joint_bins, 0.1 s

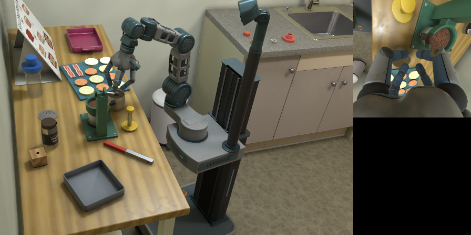R joints 84 -90 -5 80 -5 91 49, 417 -122 1218, 25 3 -97, 77 -61 18, 33, tips 0 -26 158, 26 0 158, 0 27 158, -26 0 158. Torso joints 582. Base. Camera 1007 1230 2173, -45 -66 -60, -86 49 11

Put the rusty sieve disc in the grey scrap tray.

119 131 134 120 138 135 111 36 128 128 128 127 128 128 128 128 128 129 128 128 128 128 128 128
